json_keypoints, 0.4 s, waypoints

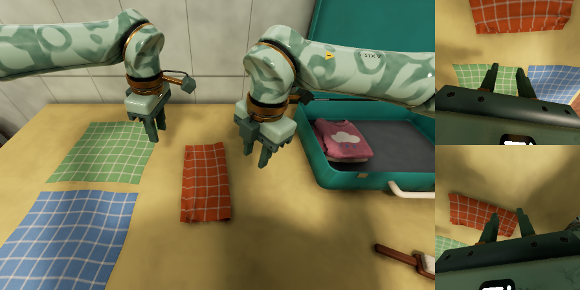R 479 -84 930, 0 -1 -100, -80 -60 0, 36. L 556 150 933, 0 6 -100, -98 21 1, 36. Base. Head 0 46. Camera 198 0 1257, 69 0 -72, 0 -100 0
{"right": {"points": [479.1, -83.3, 1049.8, 501.4, -67.1, 929.7, 456.9, -100.8, 929.9]}, "left": {"points": [555.7, 143.3, 1053.2, 528.9, 156.2, 933.7, 583.5, 144.4, 933.2]}, "base": [0.0, 0.0, 0.000], "head": [0.002, 0.805]}

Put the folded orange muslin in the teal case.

{"right": {"points": [498.2, -90.1, 1051.2, 525.8, -85.2, 931.2, 471.0, -96.0, 931.2]}, "left": {"points": [543.2, 141.7, 1054.6, 515.7, 153.0, 935.0, 571.4, 148.8, 934.9]}}
